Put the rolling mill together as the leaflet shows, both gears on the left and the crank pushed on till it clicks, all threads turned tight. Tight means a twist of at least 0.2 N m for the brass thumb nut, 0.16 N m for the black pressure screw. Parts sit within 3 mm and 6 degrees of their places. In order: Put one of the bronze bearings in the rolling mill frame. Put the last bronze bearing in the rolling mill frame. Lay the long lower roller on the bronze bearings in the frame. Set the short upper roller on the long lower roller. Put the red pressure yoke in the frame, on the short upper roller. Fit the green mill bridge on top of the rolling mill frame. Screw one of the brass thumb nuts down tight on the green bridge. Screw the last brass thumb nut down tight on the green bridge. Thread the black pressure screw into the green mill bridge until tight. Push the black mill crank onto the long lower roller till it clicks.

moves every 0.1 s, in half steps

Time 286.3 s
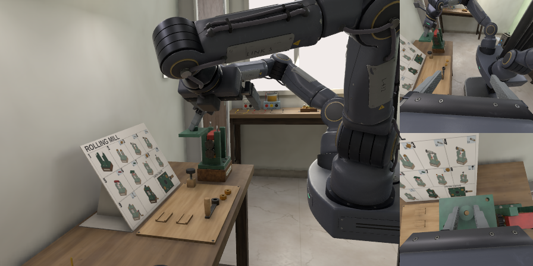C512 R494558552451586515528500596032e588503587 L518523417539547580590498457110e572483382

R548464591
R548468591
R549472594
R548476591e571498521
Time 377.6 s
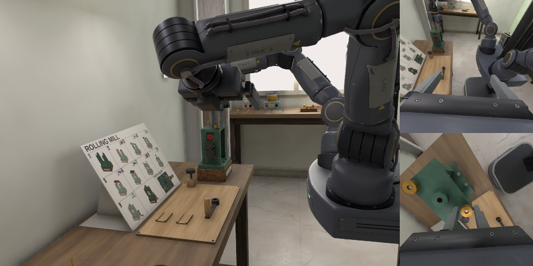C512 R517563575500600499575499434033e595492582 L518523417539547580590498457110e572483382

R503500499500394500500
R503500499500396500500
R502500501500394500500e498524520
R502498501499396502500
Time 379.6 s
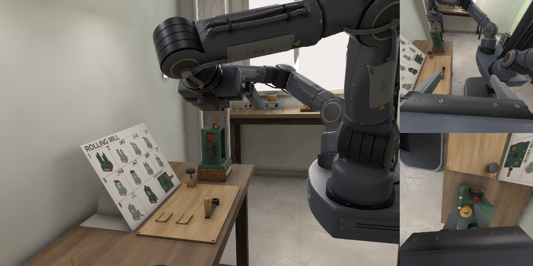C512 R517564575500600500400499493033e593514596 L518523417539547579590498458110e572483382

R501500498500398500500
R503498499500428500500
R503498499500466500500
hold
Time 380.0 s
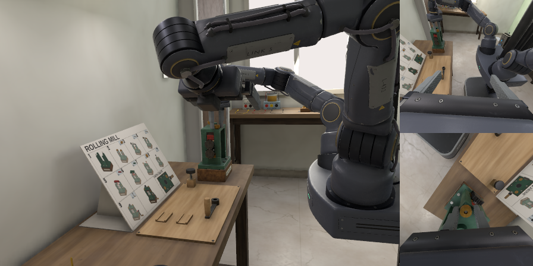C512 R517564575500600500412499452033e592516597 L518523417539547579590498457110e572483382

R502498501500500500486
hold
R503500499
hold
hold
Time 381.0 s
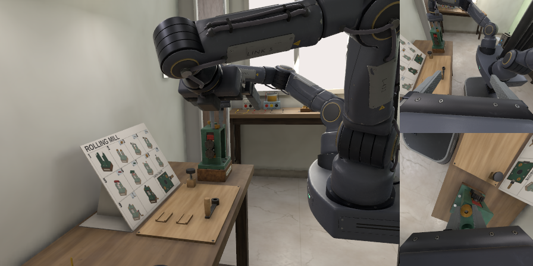C512 R518564575500600500401500485025e593515597 L518523417539547579590498457110e572483382

R501500498500602500500
R501500498500604500500
R501500498500604500500
R499500497500602500500e502484492
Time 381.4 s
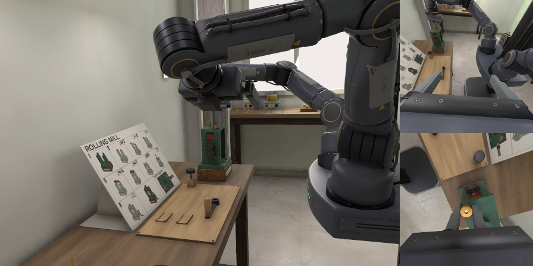C512 R518564575500600500418500557025e594511595 L518523417539547579590498457110e572483382

R499500497500602500500
R499500497500604500500
R498500499500604500500
R498500499500602500500e499484490
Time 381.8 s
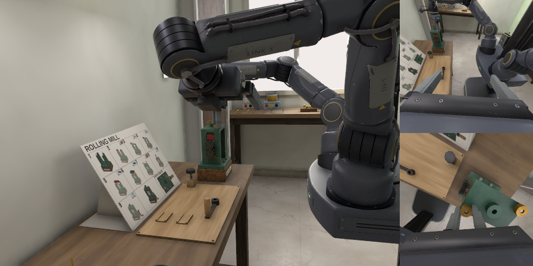C512 R518564575500600500481500598025e594506593 L518523417539547579590498457110e572483382

R498500499500602500500
R498500499500602500500
R498500499499602502500
R500500500501604503500
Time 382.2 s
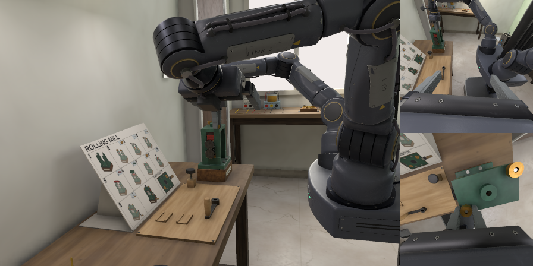C512 R518564575501600500553500585025e594502590 L518523417539547579590498457110e572483382

R500500500500602500500e500486488
R500500500500604500500
R500500500500602500500
R500500500502596501500
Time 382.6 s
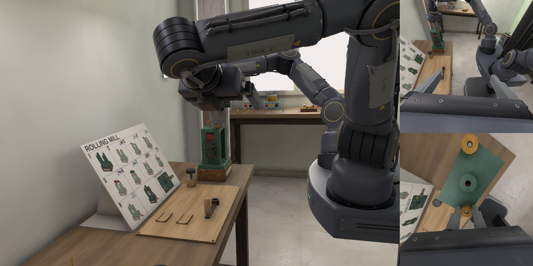C512 R518564575501600499597500525025e595498587 L518523417539547579590498457110e572483382

R500500500500588500500
R500500500500576500500
R500500500500560500500e499496495
R500500500500540500500
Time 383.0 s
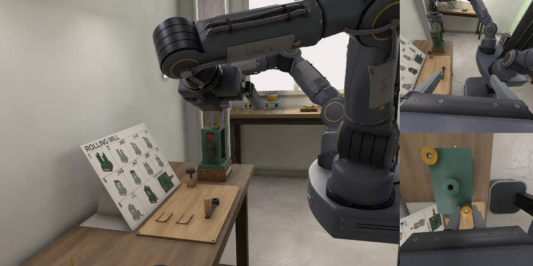C512 R518564575500600499597499474024e595495585 L518523417539547579590498457110e572483382

hold
hold
R502500501500508500500
R502500501500514500500
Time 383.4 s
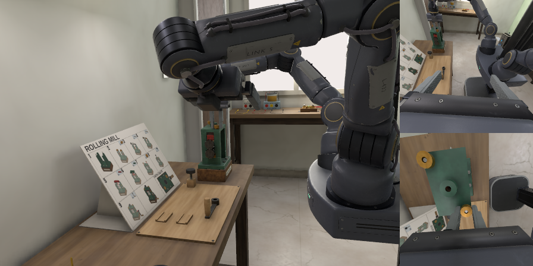C512 R518564575500600499595499467024e595495584 L518523417539547579590498457110e572484382

R502500501500516500500
R502500501500514500500
hold
hold
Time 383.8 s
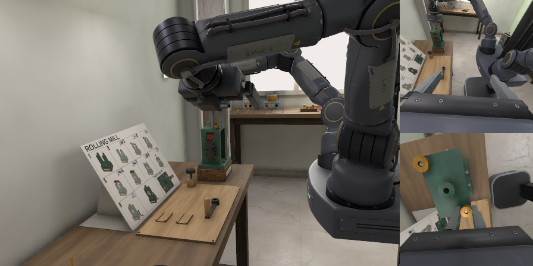C512 R518564575500600499592499461024e595495584 L518523417539547580590498457110e572484382

R502500501500504500510
R502500501500502500509
hold
hold
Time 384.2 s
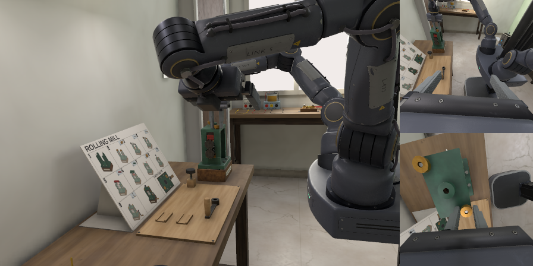C512 R517564575500600499592499460033e595495584 L518523417539547580590498457110e572484382

hold
hold
R503494499
R503480499
R501462498
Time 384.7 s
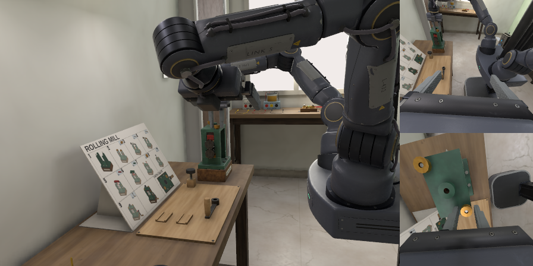C512 R518562575501600499592499460033e595494584 L518523417539547579590498457110e572483382

R499450497500498500500
R497446498502492501519
R491456492500478500500
R483472485500466500500
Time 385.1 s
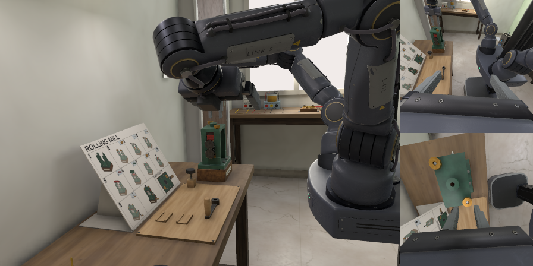C512 R516552574500600499595500468033e594492581 L518523417539547579590498457110e572483382

R476492481500462500500
R473502479500462500500
R473510479500462500500
R473514479501460503500
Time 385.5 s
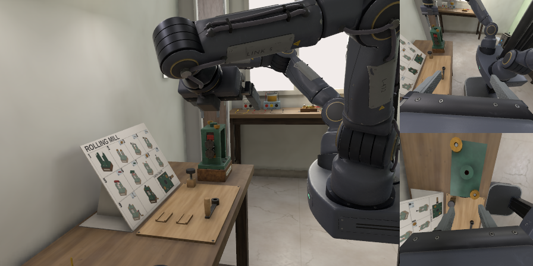C512 R510552570501600499600499495052e588496580 L518523417539547580590498457110e572483382

R474518480501460503500
R476518481500462500500
R478520482500462500500
R476520481499462502500
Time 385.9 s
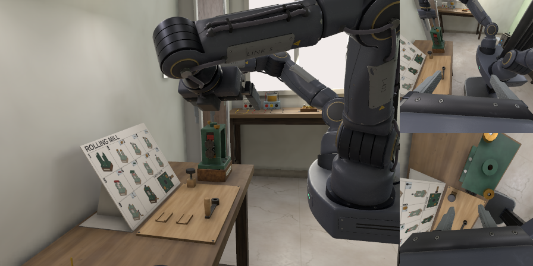C512 R504556566501600500597500525052e581500580 L518523417539547580590498457110e572483382

R476522481499460502500
R477522484500460500500
R480524483502462501500
R480524483501462503500
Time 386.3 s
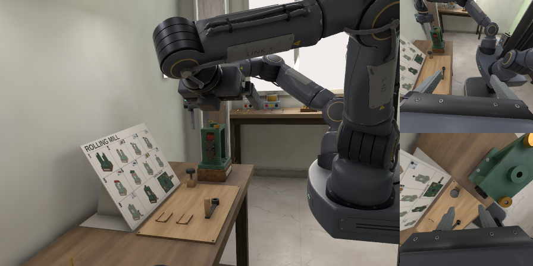C512 R499561562500600500585500552052e576505578 L518523417539547580590498457110e572483382

R480524486499462502500
R480526486500462500500
R483528485500462500500e474530496
R485528486500462500500
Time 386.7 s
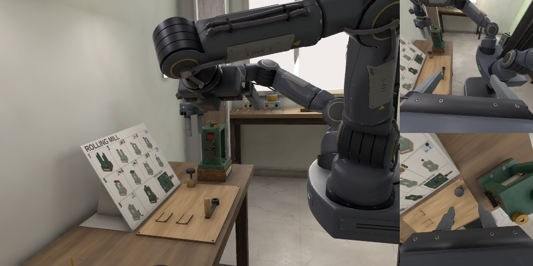C512 R494567558500600499566500575052e570510577 L518523417539547580590498457110e572483382

R487530490500462500500
R487532490501460503500
R487532490501462503500
R489534491500462500500
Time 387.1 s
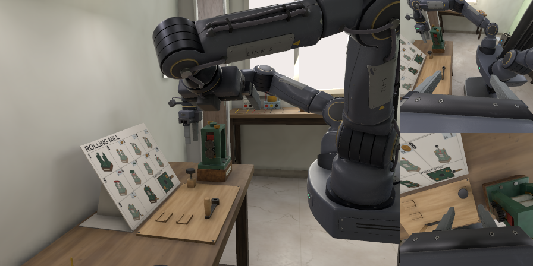C512 R491574556500600500542500591052e567515577 L518523417539547580590498457110e572483382

R492534493500462500500
R494536494500462500500
R496536495500460500500
R495536497500462500500
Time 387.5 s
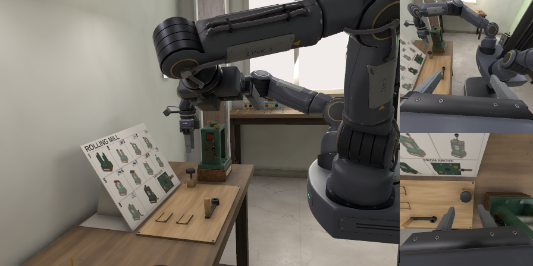C512 R489582554500600500514500599052e564520576 L518523417539547580590498457110e572483382

R498534499499474502500
R500530500499486502500
R503518499
hold
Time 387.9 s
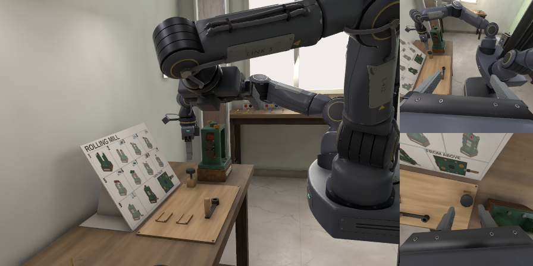C512 R488589554500600499500501600052e563523577 L518523417539547580590498457110e572483382

hold
hold
hold
R502514501502498501500
R501530503502496501500
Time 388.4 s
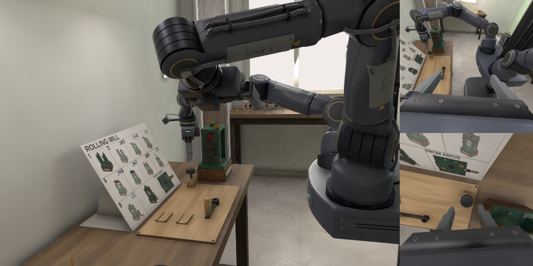C512 R488590554500600500500500600052e563524577 L518523417539547580590498457110e572483382

R501542503500496500500
R502546501500496500500
R503546499
R503540502
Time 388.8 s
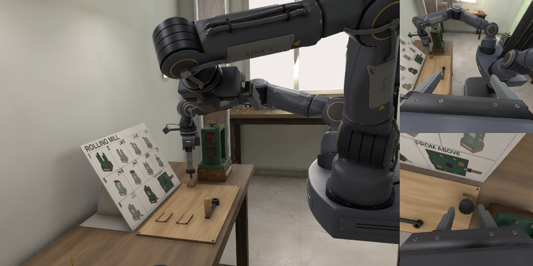C512 R488600554500600500497500600052e562528578 L518523417539547580590498457110e572483382

R503532502
R502522501
hold
R502502501
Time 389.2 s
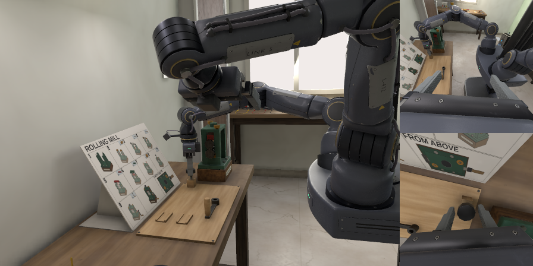C512 R488605554500600500497500600052e562531578 L518523417539547580590498457110e572483382

hold
hold
R503498499500500500483
hold
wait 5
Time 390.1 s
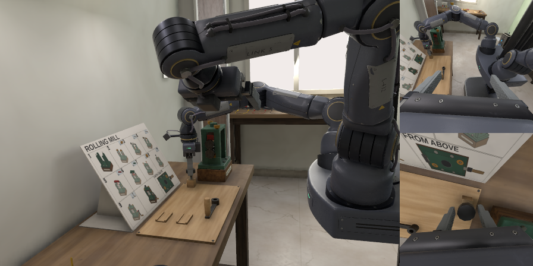C512 R488605554500600500497500600043e562531578 L518523417539547580590498457110e572483382

hold
hold
hold
R502480501500500500495
R502458501
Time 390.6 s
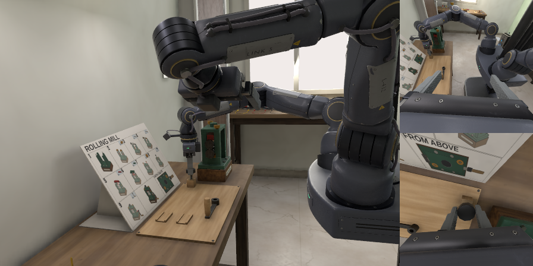C512 R488604554500600500497500600038e562530578 L518523417539547580590498457110e572483382

R502440501
R502434501500498500500
R503428502500486500500
R503422502500472500500
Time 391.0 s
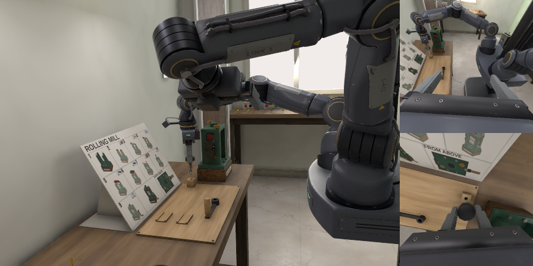C512 R488590555500600500493500600038e563523577 L518523417539547580590498457110e572483382

R506422506500466500500
R508424507500464500500
R510422511500462500500
R512424514500460500500
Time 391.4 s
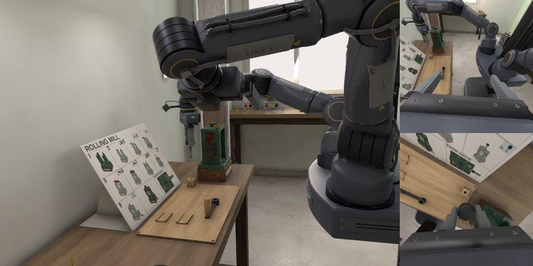C512 R489574556500600500467499594038e565517576 L518523417539547580590498457110e572483382

R517424519500460500500
R519426523500462500500
R523432528500462500500
R526438534500462500500
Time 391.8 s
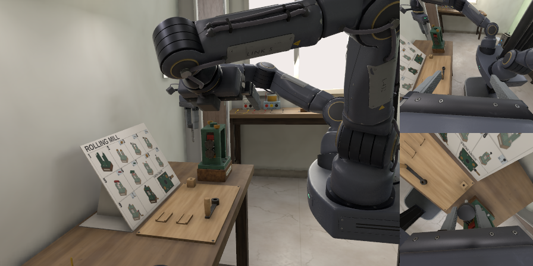C512 R493558561499600500441499580038e569511577 L518523417539547580590498457110e572483382

R531442542500464500500
R535446546501462498500e525488517
R541456552501462498500
R544466556500462500500
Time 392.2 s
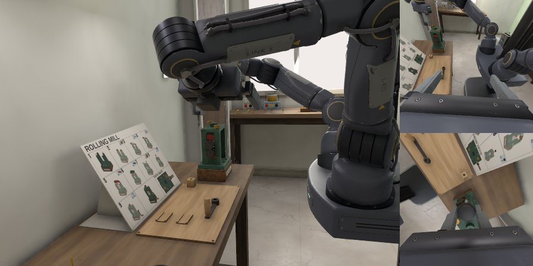C512 R500547570500600501421499561038e576507581 L518523417539547580590498457110e572483382

R545472557498462499500
R544476559500462500500
R545482561500462500500
R546488560500464500500
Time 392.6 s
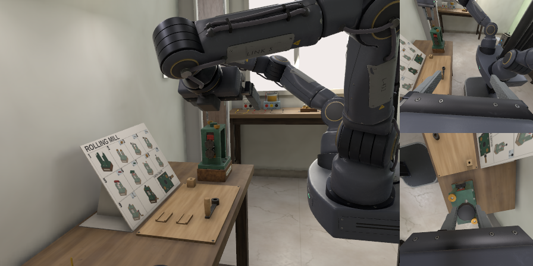C512 R509542583500600500407500536038e585505587 L518523417539547580590498457110e572483382

R536502545500474500500e536488514
R522514527500486500500e524490507
R512512512
hold
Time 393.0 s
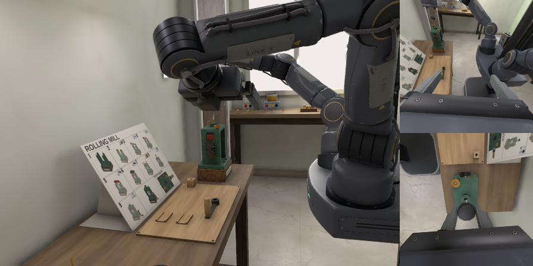C512 R514544590500600500403500524038e591503589 L518523417539547579590498457110e572483382

hold
hold
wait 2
R504502500
R504506500
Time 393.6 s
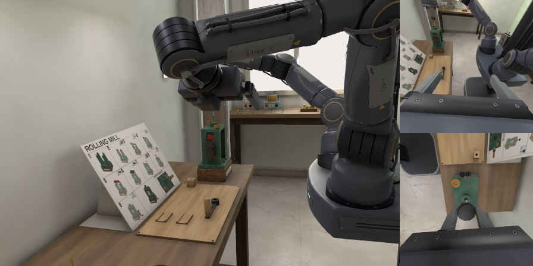C512 R514544590500600500403500524038e591503589 L518523417539547579590498457110e572483382

R503508499
R503508499
R503510499
R503510499
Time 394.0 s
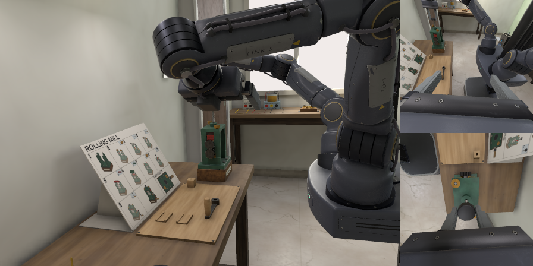C512 R515546590500600500403500524038e592504590 L518523417539547579590498457110e572483382

R502510501
R502510501
R503510499
R503510499
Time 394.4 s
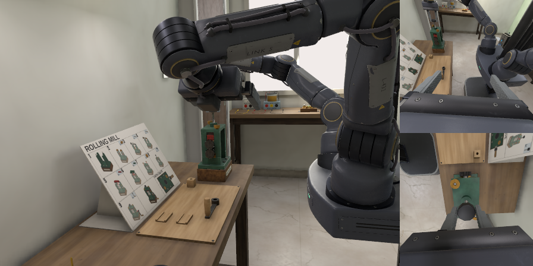C512 R515549590500600500403500524038e592505591 L518523417539547579590498457110e572483382

R503508499
R503508499
R502510501
R502510501
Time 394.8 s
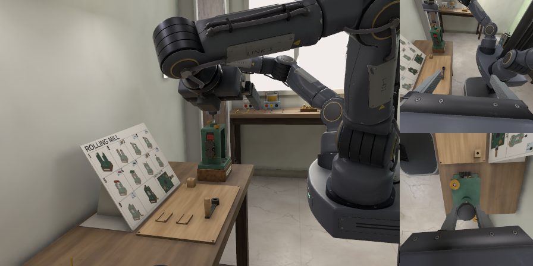C512 R515551590500600500403500524038e592505591 L518523417539547579590498457110e572483382

R502510501
R503510499
R503510499
R503508499
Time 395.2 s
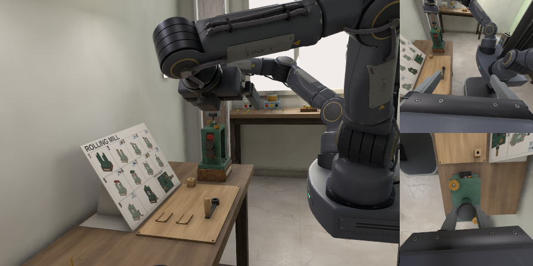C512 R515554590500600500403500524038e592506592 L518523417539547579590498457110e572483382

R503506499
R503504499
R502502501
R502502501501500498500
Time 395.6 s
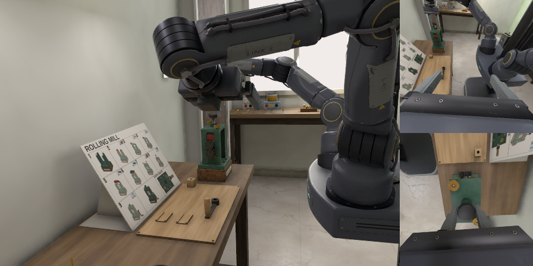C512 R515555589500600500403500524038e593506592 L518523417539547580590498457110e572483382

hold
hold
R502502501500546500500
R502502501500592500500
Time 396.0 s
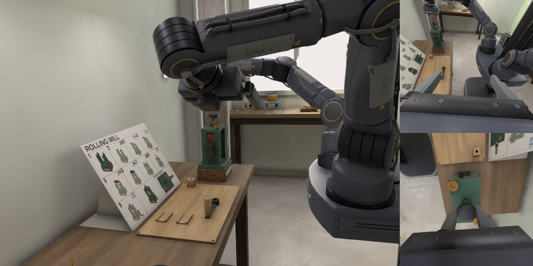C512 R515555589500600500407500536038e592506592 L518523417539547579590498457110e572483382

R502502501500608500500
R504502500500612500500
R504502500500614500500
R504502500500612500500
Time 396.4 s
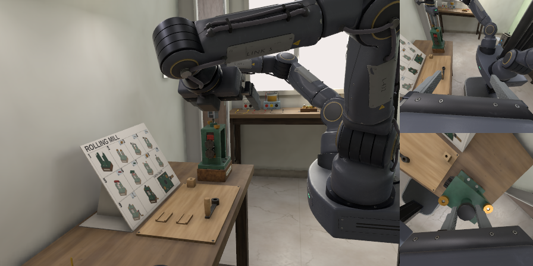C512 R514555590500600500462500593038e593502589 L518523417539547580590498457110e572483382

R504502500500612500500
R503502499500612500500
R503502499500614500500
R504502498498614499500
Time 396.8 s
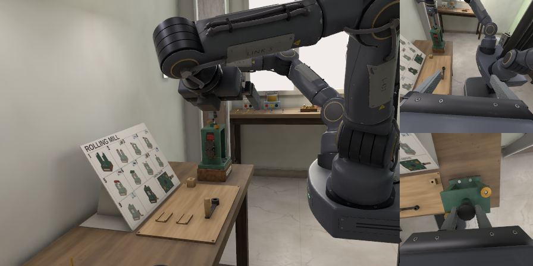C512 R514555590500600500542500591038e593498587 L518523417539547579590498457110e572483382

R504502498498614499500e496492491
R504502498500614500500
R504502498500614500500
R504502498498612499500
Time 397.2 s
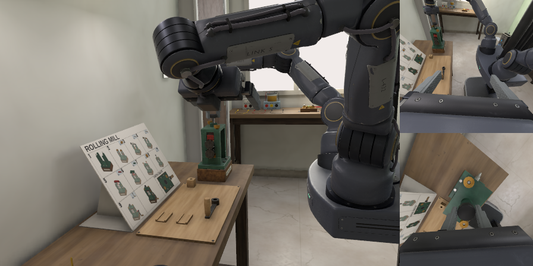C512 R515555590500600501596500529038e593495584 L518523417539547579590498457110e572483382

R504502498498612499500
R502502497500612500500
R502502497500612500500
R502502497500614500500
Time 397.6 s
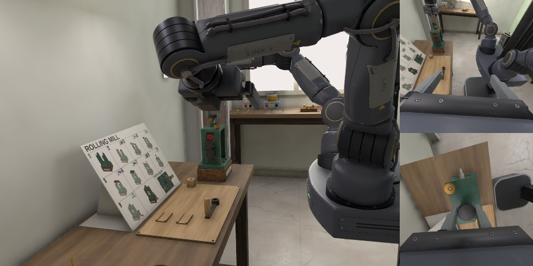C512 R515555590500600500586500449038e592492581 L518523417539547579590498457110e572483382

R501502498499610502500
R501502498499604502500
R501502498500568500500
hold
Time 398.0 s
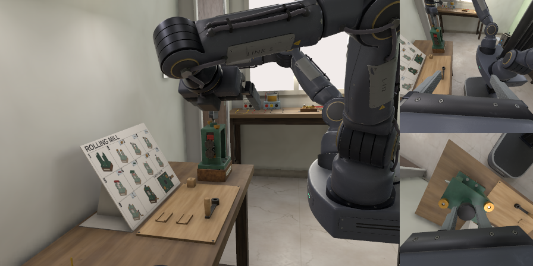C512 R515555590500600500534500406038e592490578 L518523417539547579590498457110e572483382

hold
hold
R502498501
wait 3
R503498499500500500510
hold
hold
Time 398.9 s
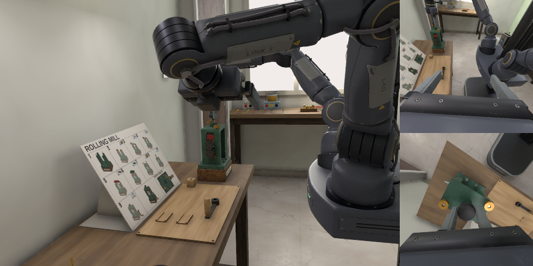C512 R515555590501600500533500406041e592490578 L518523417539547579590498457110e572483382

hold
hold
R502500501
R502500501500484500500
R500502500499442502500
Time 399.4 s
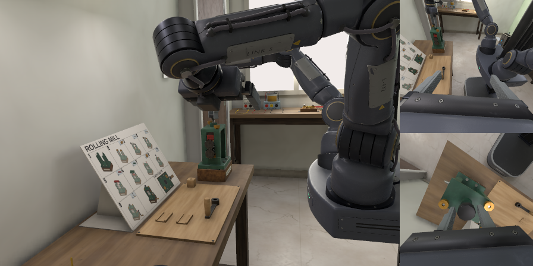C512 R515555590501600500537500407048e592490578 L518523417539547579590498457110e572483382

R501502498499408502500
R501502498500392500500
R503500499500390500500
R502498501500390500500
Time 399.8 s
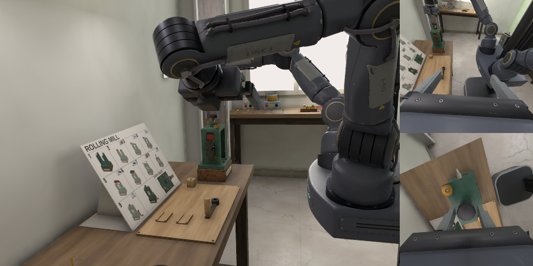C512 R515556589500600500590499456048e592493581 L518523417539547579590498457110e572483382

R502498501500390500500
R503500499500390500500
R503500499500390500500
R502498501500392500500
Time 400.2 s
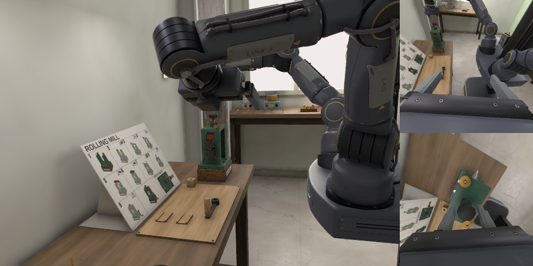C512 R515556590501600500594499535048e593495584 L518523417539547579590498457110e572483382

R502498501499392502500
R503500499499394502500
R503500499500390500500
R503498499500390500500e497522517
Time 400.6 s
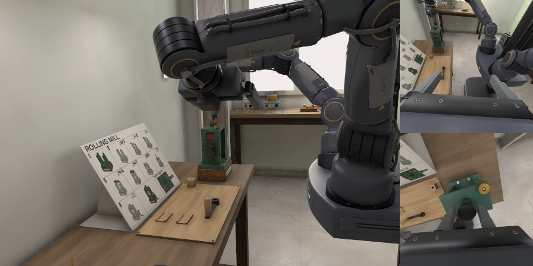C512 R515556589500600500539500592048e593498586 L518523417539547579590498457110e572483382

R502498501500394500500
R502500501500392500500
R503498499500390500500
R503498499500390500500
